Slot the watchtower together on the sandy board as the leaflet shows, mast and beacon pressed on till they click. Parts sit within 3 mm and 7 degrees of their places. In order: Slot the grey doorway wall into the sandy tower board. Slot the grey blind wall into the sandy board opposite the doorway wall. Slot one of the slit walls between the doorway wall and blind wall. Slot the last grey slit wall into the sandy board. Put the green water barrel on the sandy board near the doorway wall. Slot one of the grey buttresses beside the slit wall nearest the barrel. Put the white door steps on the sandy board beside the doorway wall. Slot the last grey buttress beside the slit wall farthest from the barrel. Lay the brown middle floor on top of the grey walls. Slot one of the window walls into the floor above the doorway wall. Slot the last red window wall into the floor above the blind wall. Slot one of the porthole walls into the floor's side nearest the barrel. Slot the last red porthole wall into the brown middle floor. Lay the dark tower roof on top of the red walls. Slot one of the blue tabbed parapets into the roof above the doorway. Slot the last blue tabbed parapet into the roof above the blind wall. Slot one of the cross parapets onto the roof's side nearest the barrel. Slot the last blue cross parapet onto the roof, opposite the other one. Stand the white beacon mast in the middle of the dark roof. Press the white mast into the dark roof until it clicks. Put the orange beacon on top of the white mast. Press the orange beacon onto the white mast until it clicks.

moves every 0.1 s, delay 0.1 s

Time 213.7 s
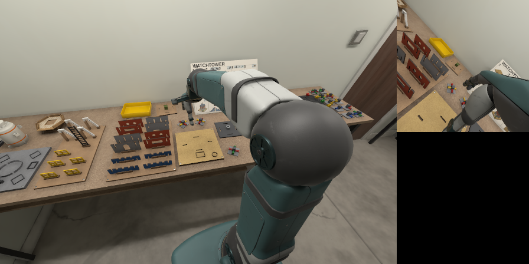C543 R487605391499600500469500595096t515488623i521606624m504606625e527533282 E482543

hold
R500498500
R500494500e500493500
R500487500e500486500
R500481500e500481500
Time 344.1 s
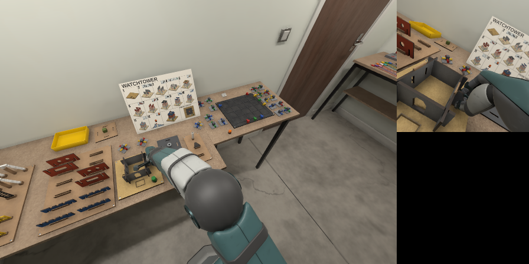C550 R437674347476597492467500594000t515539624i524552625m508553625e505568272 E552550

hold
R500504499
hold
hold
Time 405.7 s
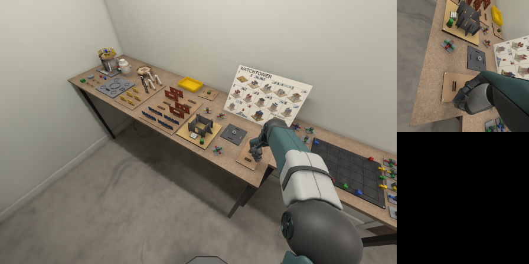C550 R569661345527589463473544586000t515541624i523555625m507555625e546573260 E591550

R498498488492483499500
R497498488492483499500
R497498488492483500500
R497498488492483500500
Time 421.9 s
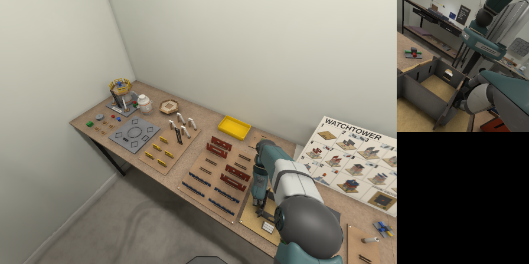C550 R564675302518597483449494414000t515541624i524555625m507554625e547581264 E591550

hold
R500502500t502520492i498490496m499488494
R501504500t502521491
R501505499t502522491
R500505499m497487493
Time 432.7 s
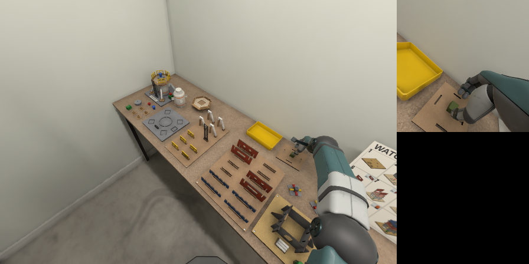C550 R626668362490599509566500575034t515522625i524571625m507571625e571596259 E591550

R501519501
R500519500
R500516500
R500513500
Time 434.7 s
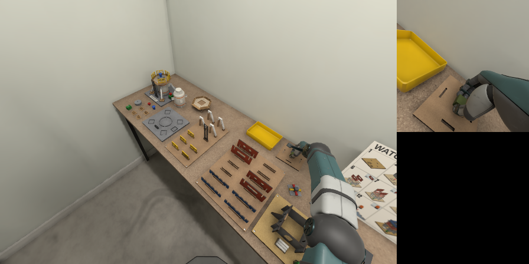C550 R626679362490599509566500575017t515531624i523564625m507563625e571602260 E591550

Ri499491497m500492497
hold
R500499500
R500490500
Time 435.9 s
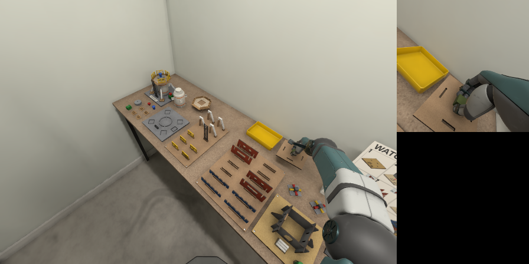C550 R614663353490599509564499577017t515532624i524564625m507564625e563572252 E591550

R455492468499496501500
R455491469499496501500
R455490469499496501500
R456490469499495500500
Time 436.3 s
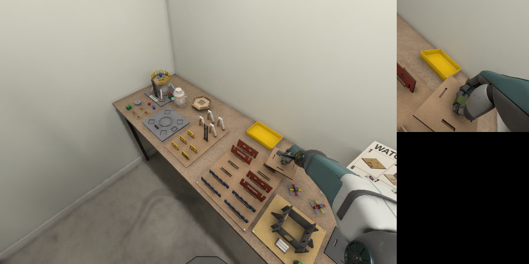C550 R595659339489599509559499581017t515532624i524563625m507564625e554555243 E591550

R455491469499495500500
R455493469499495501500
R455496468499494501500
R454497469499494500500
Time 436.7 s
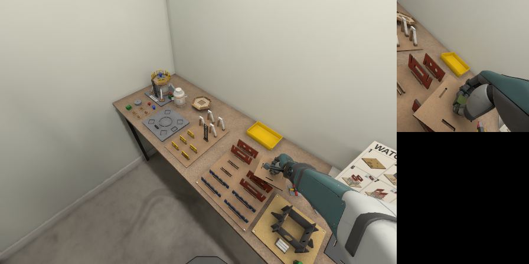C550 R576656325488599508553500585017t515532624i524563625m507564625e544544232 E591550

R454497469499493500500
R455497469499493500500
R455497469499493501500
R454497470499492501500
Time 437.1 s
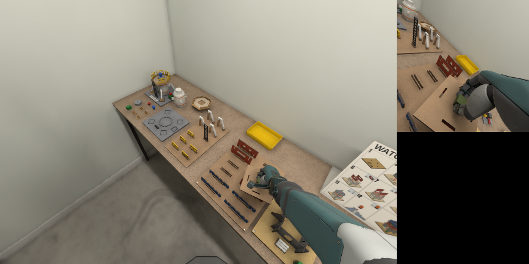C550 R559654313488599507545499589017t515532624i524563625m507564625e538539224 E591550

R456497472500492501500
R465498478500493501500
R475499485499495500500
R486499493499497500500
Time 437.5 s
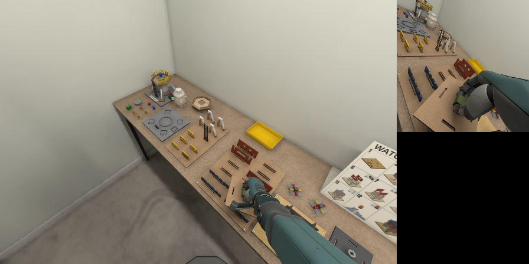C550 R542653300487599506535499594017t515532624i524563625m507564625e532534214 E591550

hold
hold
hold
hold
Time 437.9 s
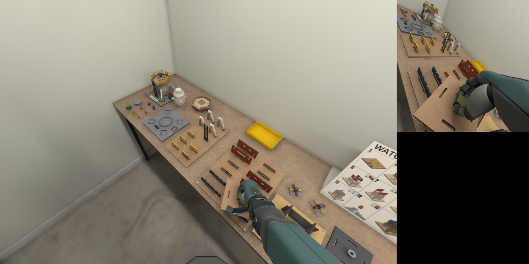C550 R539653298487599504533500595017t515532624i524563625m507564625e531534212 E591550

hold
B500500496
B501500485
B502500469
R502500499 B503500453
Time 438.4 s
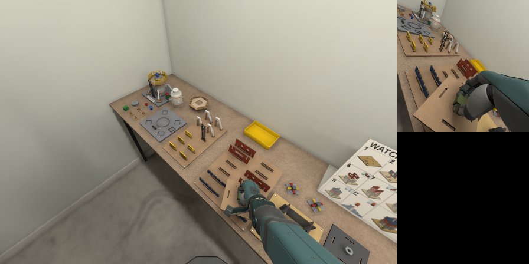C550 R539653298487599504533500595017t515532624i524563625m507564625e532534212 E591550

B504500441
B505500434
B505500431
B504500432
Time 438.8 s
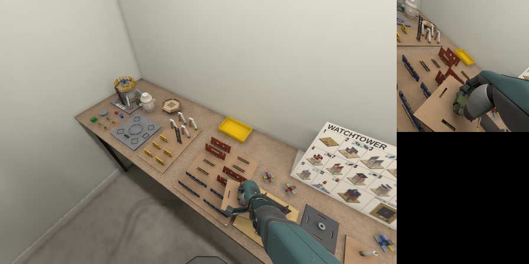C550 R539653298487599504533500594017t515532624i524563625m507564625e531534212 E591550

B504500437
B504500446
B503500459
B501500475
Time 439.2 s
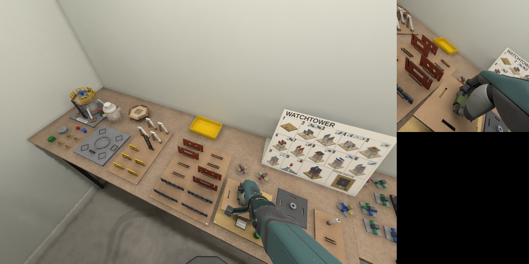C550 R539653298487599504533500595017t515532624i524563625m507564625e531534212 E591550

R499499500
R499499500
hold
R500500500
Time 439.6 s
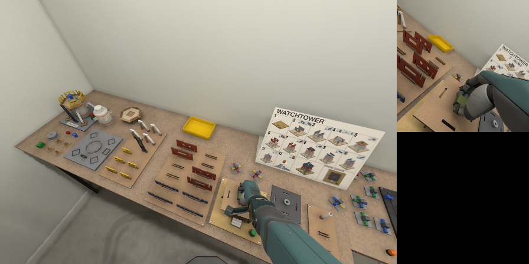C550 R539653298487599504533500595017t515532624i524563625m507564625e531534212 E591550

hold
hold
hold
R509504501500502499500
R516508501500503499500
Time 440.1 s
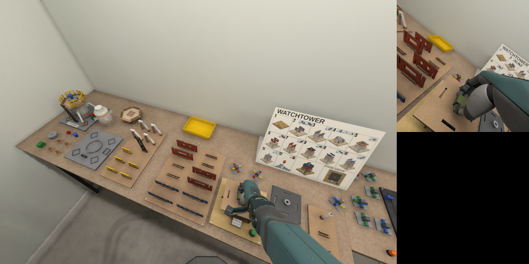C550 R539653299487599504533500594017t515532624i524563625m507564625e531534212 E591550

R513510501
R506510500
R502506500t502517495m499491497
R501502500
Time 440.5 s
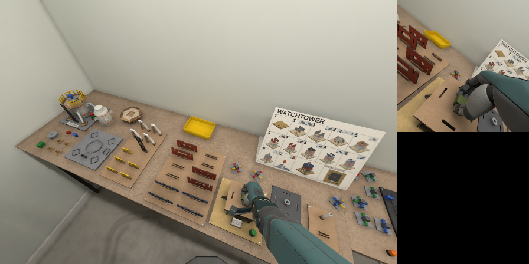C550 R543658299488599504535500594017t515532624i524563625m507564625e533535216 E591550

hold
hold
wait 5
R500501500
R500502499
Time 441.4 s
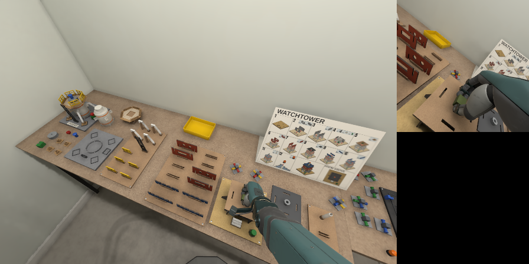C550 R544658299488599505535500594017t515532624i524563625m506563625e533535217 E591550

R500503499
R500503500
R500502500
R501502500
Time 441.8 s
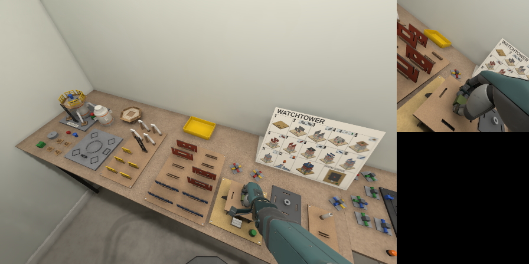C550 R544659299488599504535500594017t515532624i524563625m506563625e533536218 E591550

R501503500
R500504500
hold
hold
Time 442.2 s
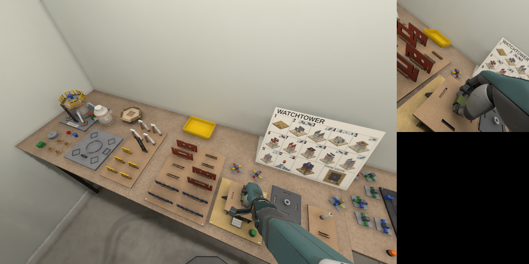C550 R544661299488599505535500594017t515532624i523563625m506563625e534536219 E591550

hold
R500501500t501519494i499491497m500491496
R500503500
R500504499t501520493
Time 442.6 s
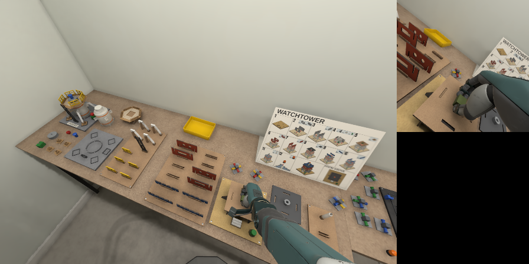C550 R544661299488599505535500594016t515531624i524563625m506563625e534536219 E591550

R500506499
R500506500500499500500
hold
R500506500500500500500
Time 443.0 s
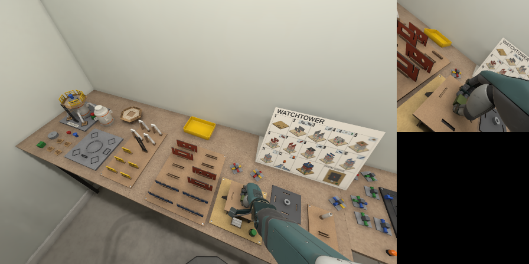C550 R544661299489599505535499594016t515532624i524563625m507563624e534537220 E591550

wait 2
R500503500
R499502499t500515496i499493498m499493498
Rt500505499i500498499m500498499
R500502500t500499500i500501500m500501500
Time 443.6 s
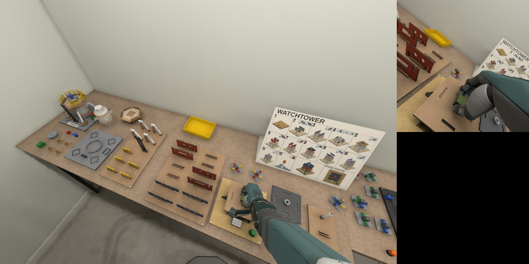C550 R544661299488599505535499594018t515531624i524564625m507564624e534536220 E591550

Rt500497500i500503500m500503500
Rt500495500i500505500m500505500
Rt500491500i500508501m500508501
Rt500490500i500505500m500509501
Rt500490500m500509501
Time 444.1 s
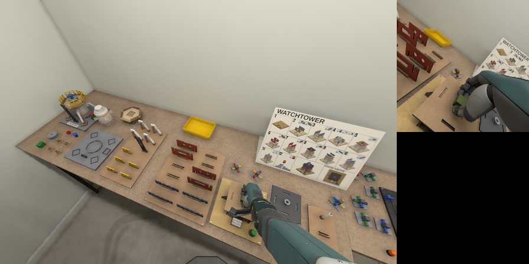C550 R544661299489599505535499594028t515526624i524570625m507568624e534537220 E591550

Rt500493500m500508501
Rt500495500
Rt500499500m500502501
Rt500509499i499498500m500498500
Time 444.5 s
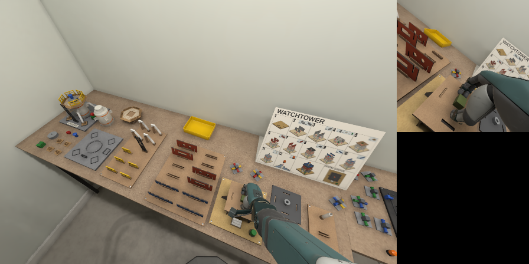C550 R544661299489599505535499594038t515519624i524571625m507574624e534537220 E591550

Rt501518497i499494499m499494499
Rt502523495i499491498m499491498
R499501499i499492498m499491498
Rt501508499i500496500m500496500
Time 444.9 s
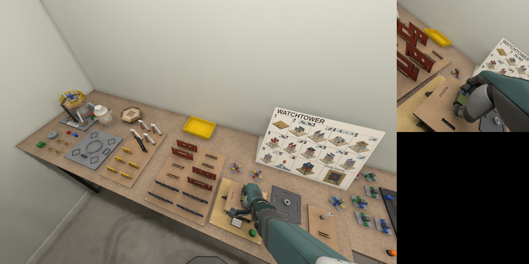C550 R544661299489599505535499594019t516532622i523566624m506567623e534537220 E591550

R500490501t500502500i500498500m500501501
R500477501t500501500i500499500
R499470500t501507498i500496499m500498500
R498470501t502513496i499493499m500495499
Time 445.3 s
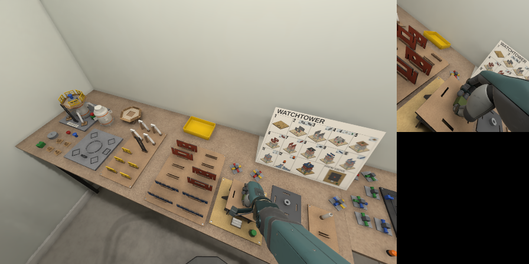C550 R544653299488599505535499594017t516533622i523565624m506567624e533534213 E591550

R494482508499498500500t501514495i499492498m500492498
R487495517499496500500t501510497i500494499
R479504527500494500500t498490505i501502502m501500503
R473508535500493500500t498488505i501506502m501504503
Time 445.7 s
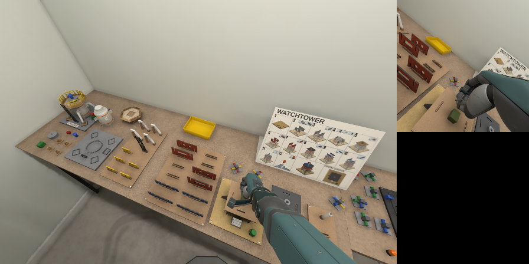C550 R540649304488599504531500595000t517546619i523558623m506560622e531534212 E591550

R469510539500493501500t499498502i500500501m500499501
R467510541501493501500t499495502i501501501m500500501
R471508536501494500500t500496501
R483504519
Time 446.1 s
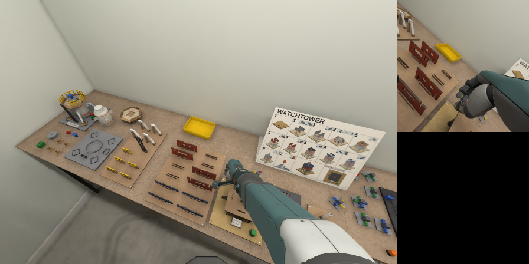C550 R527653321487599503521500598009t515537624i524561625m506561625e530539225 E591550

R494501505
hold
R499500499500500500500
hold
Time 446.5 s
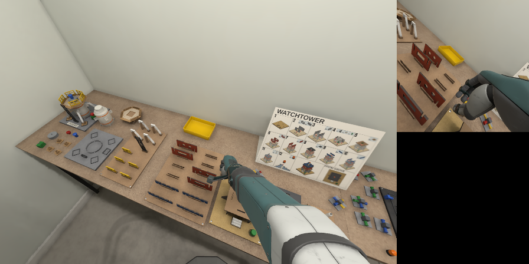C550 R525654324487599503519500598014t515532624i524562626m506562626e528541230 E591550

hold
R504498510500500499500
R509496522500499498500
R513494533500499497500
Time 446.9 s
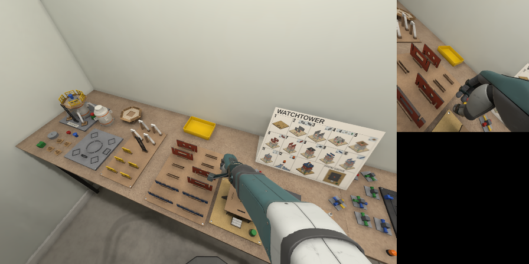C550 R526653328488599502518500598014t515532624i524562626m506562626e529542232 E591550

R516493539500499497500
R518492543500499497500
R518493543500498497500
R518493542500498497500
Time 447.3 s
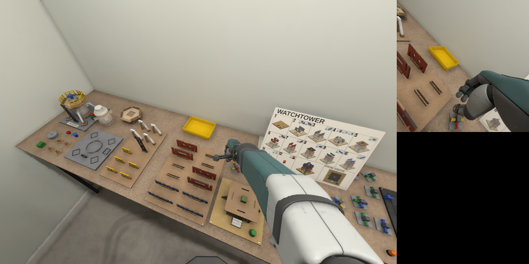C550 R533650344492600501517500599014t515532624i524562626m506562626e531548240 E591550

R517493539500498497500
R513494530500498497500
R508496519
R504498509
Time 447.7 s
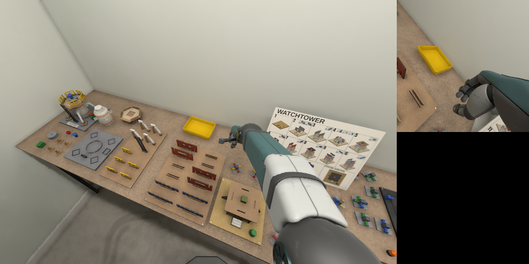C550 R539647359497600500514500599014t515532624i524562626m506562626e533558250 E591550

hold
R501499500
hold
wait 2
B497500500
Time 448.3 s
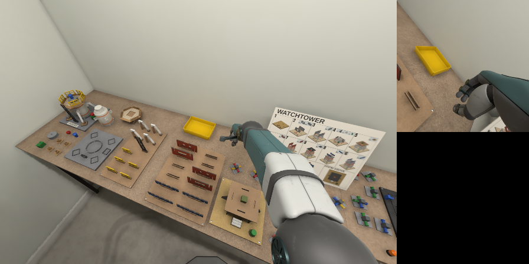C550 R540647360497600501514500599014t515532624i524562626m506562626e534558251 E591550

B490500500
B479500500
B467500500
B457500500
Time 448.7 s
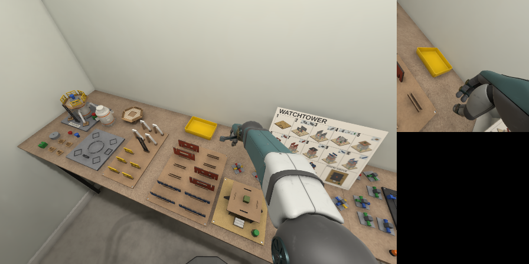C550 R539647360496600501514500599014t515532624i524562626m506562626e533558251 E591550

B449500500
B442500500
B437500500
B434500501
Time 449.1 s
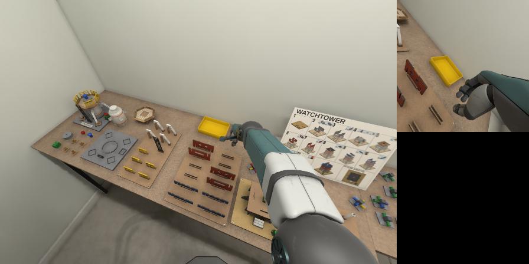C550 R539647360497600501514500599014t515532624i524562626m506562626e533558251 E591550

B434500501
B436500500
B439500500
B445500500
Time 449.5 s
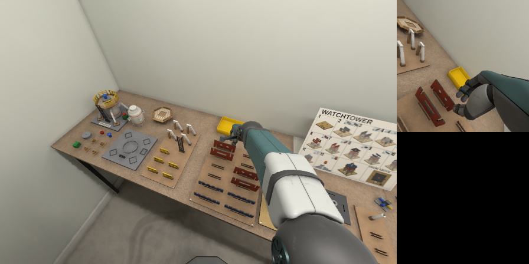C550 R540647360497600501514500599014t515532624i524562626m506562626e531558251 E591550

B453500500
B462500500
B471500500
B482500500
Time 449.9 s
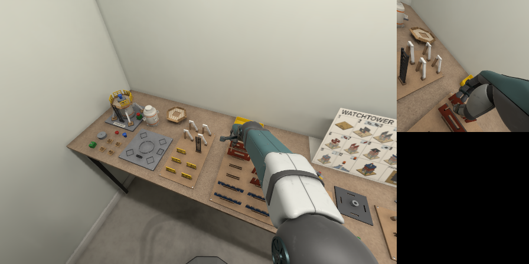C550 R540647360497600501514500599014t515532624i524562626m506562626e533558251 E591550

hold
B499500500
B499500500
B497500500
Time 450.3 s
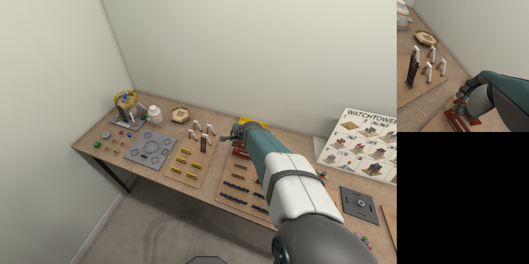C550 R540647360497600501514500599014t515532624i524562626m506562626e533558251 E591550

B496500500
B495500500
B495500500
B494500500
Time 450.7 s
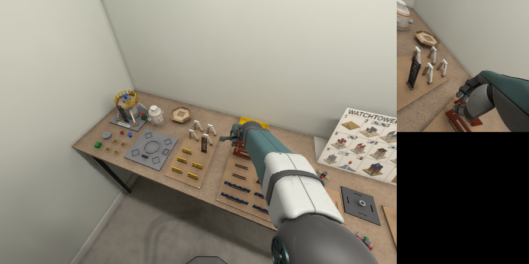C550 R540647360497600501514500599014t515532624i524562626m506562626e533558251 E591550

B493500500
B492500500
B491500500
B490500500
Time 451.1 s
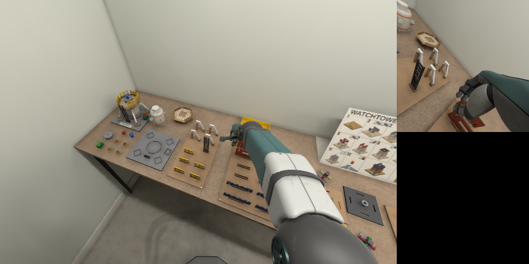C550 R540647360497600501514500599014t515532624i524562626m506562626e533558251 E591550

B490500500
B490500500
B490500500
B490500500
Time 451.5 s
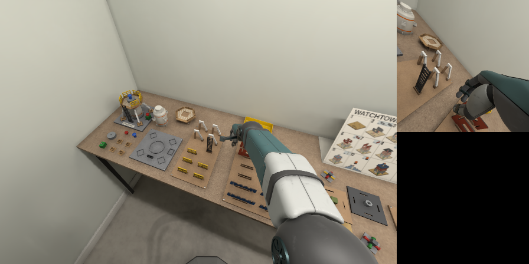C550 R540647360497600501514500599014t515532624i524562626m506562626e534558251 E591550

B489500501
B489500501
B490500500
B490500500
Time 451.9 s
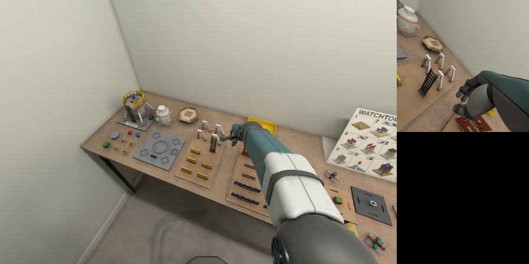C550 R540647360497600501514500599014t515532624i524562626m506562626e533558251 E591550

B490500500
B490500500
B491500500
B491500500
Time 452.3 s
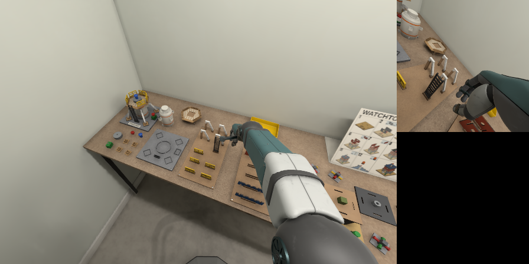C550 R540647360497600501514500599014t515532624i524562626m506562626e534558251 E591550

B492500500
B493500500
B494500500
B495500500
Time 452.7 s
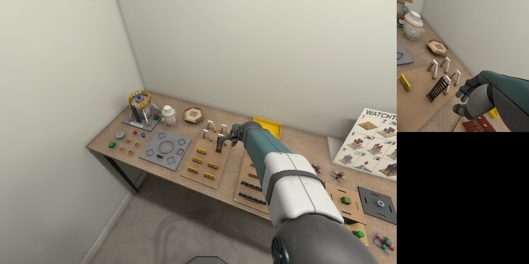C550 R540647360497600501514500599014t515532624i524562626m506562626e533558251 E591550

B496500500
B496500500
hold
hold
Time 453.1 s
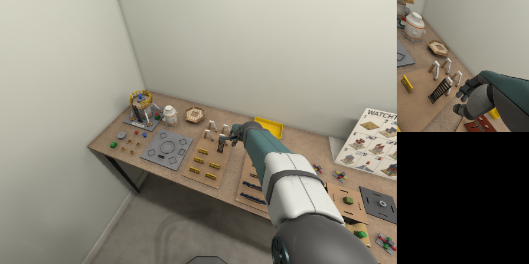C550 R540647360497600501514500599014t515532624i524562626m506562626e533558251 E591550

hold
B499500500
hold
B498500500
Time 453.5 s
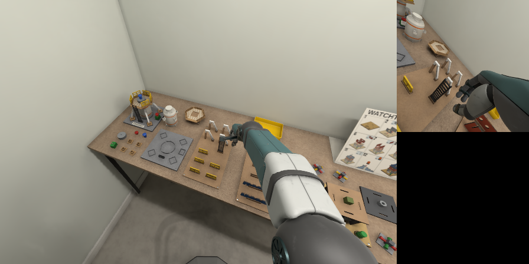C550 R540647360497600501514500599014t515532624i524562626m506562626e533558251 E591550

B498500500
B497500500
B496500500
B496500500
